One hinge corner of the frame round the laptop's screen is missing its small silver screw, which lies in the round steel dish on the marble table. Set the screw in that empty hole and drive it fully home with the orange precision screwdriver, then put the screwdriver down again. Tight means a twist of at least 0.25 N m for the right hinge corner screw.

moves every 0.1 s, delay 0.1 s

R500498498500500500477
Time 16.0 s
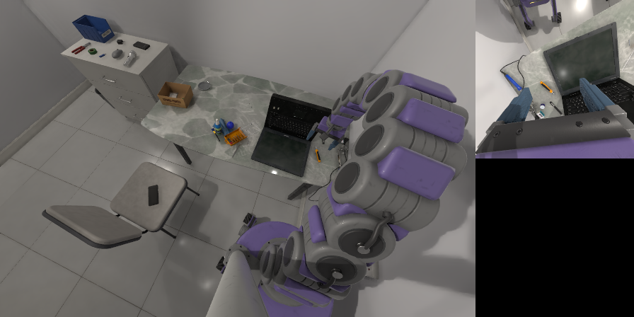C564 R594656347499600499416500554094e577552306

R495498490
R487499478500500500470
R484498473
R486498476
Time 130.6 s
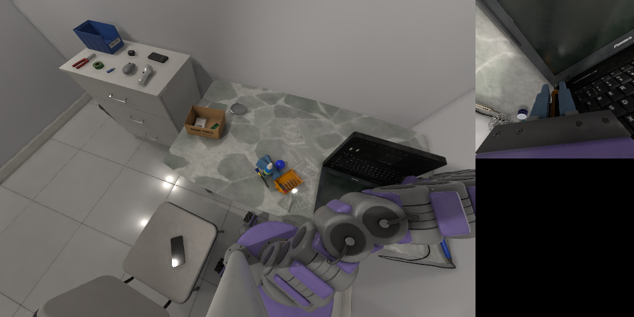C563 R686684300508598520433490573019e636588270

R499502500501507501500
R500501499498488498500
R501501499495474496500
R501501498495466493500
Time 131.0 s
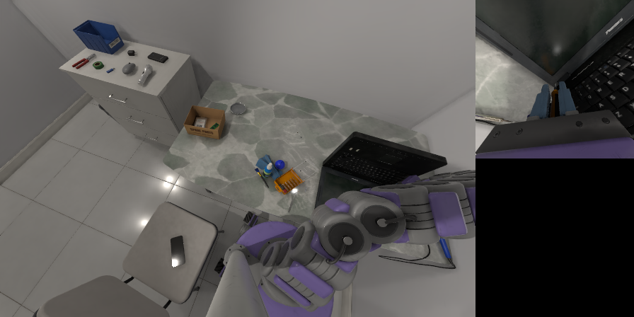C563 R685684299508597521441488579019e635588269

R502501498496462492500
R503501498496459492500
R503501498496458492500
R503501499497458491500
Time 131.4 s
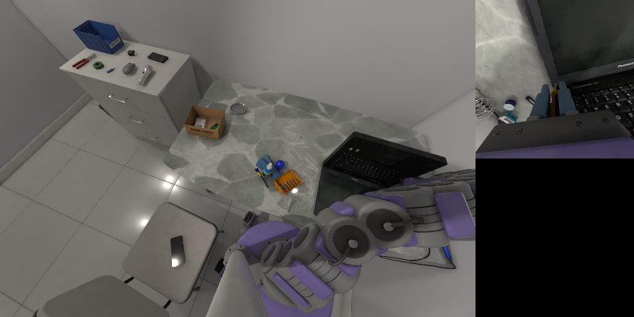C563 R686684299507598519407500536019e637586269

R503501499497460491500
R502501500498462491500
R502501499500467491500
R501501499501480494500
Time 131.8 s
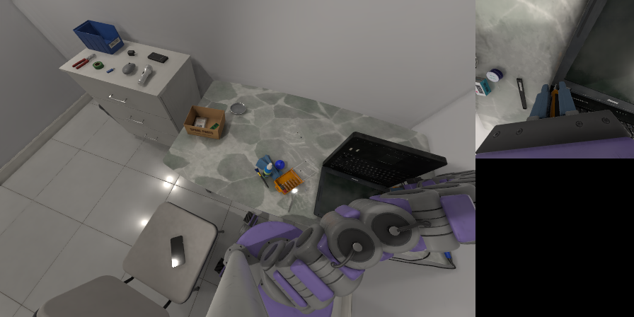C563 R688684298508597521403513477019e639586267

hold
hold
hold
R500504501
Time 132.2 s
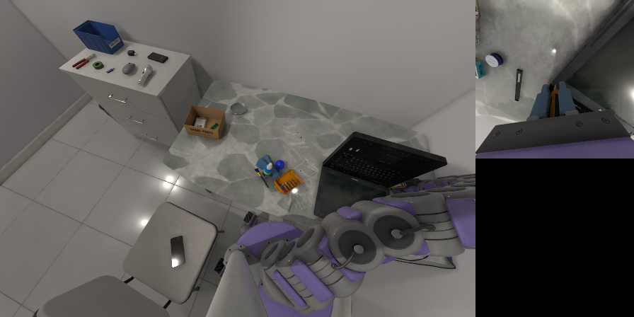C563 R688684298509597524410518461019e639585265

R500507501499502500500
R499507502498514504500
R498507502498528508500
R497508502499536509500
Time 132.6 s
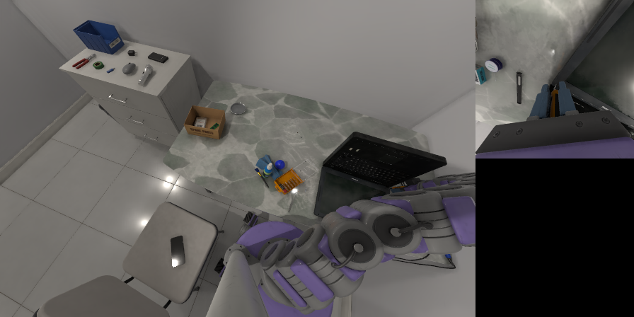C563 R688684299508597522405514473019e640586267

R496508501501540508500
R496508501502542508500
R496508502503543509500e494509505
R496508502503543510500e494512507
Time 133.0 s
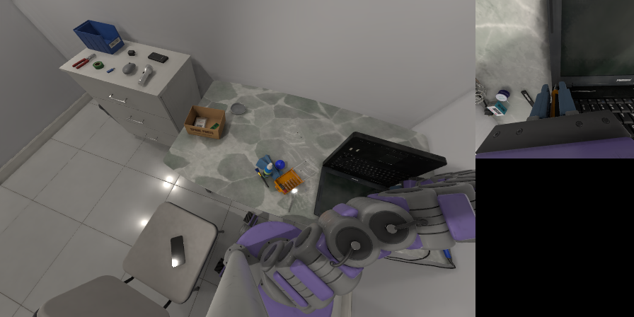C563 R687685299508598520405502530019e639586269

R496508503503542509500
R497508503504540509500
R498507503504535508500
R498504502502522505500
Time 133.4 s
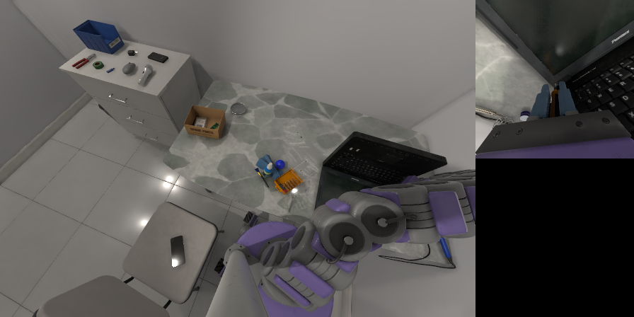C563 R686684300508597521438488577019e636588269

R499501500500506501500
R500501499498489498500
R501501498496474496500
R501501498496465493500
